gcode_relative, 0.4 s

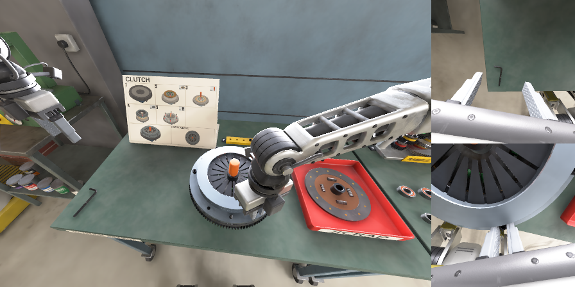R 258 -103 113, -9 -4 -99, 40 -92 0, 14. L 419 419 232, -1 0 -100, -34 -94 0, 72. Base. Head 0 45. Camera 121 0 494, 71 0 -71, 0 -100 0

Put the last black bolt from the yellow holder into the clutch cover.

T1 G91 G1 X0.0 Y-0.8 Z0.9 A0.0 B0.0 C0.0 S22.0
